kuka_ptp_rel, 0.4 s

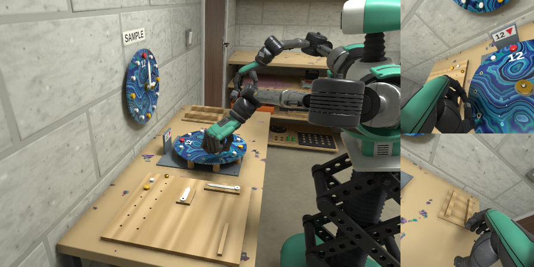R joints 123 66 -100 129 -111 86 -102, 469 -214 156, -1 0 -100, 96 -27 -1, 60, tips 15 9 124, 21 84 126, 4 85 125, -12 85 121, -28 87 109. L joints 124 56 -120 122 59 -80 101, 507 224 66, 2 1 -100, -86 -52 -2, 3, tips 18 -34 106, 19 -58 108, 6 -45 63, -10 -42 56, -22 -42 51. Torso joints 217. Base. Camera 349 1050 528, 23 -88 -42, -97 -25 0

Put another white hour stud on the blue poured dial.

R: PTP_REL {A1 -0.18, A2 0.13, A3 -0.14, A4 0.07, A5 -0.19, A6 -0.17, A7 0.02}
R: GRIP(60.0)
L: PTP_REL {A1 -1.40, A2 -1.02, A3 -0.36, A4 1.31, A5 -1.39, A6 -0.40, A7 2.82}
L: GRIP(0.0)
SET_torso({t1 1.2})
